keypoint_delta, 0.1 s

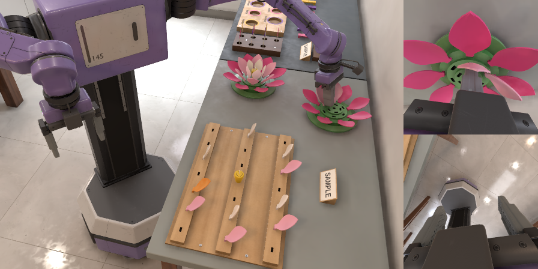R -275 606 588, 0 100 0, -86 0 -51, 94. L 436 796 966, 18 97 -17, 69 0 73, 0. Base. Camera 840, 1 70 71, 100 -1 0

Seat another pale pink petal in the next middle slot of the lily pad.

R501500500500500500500500500 L501506500501500505495500498 B500500500
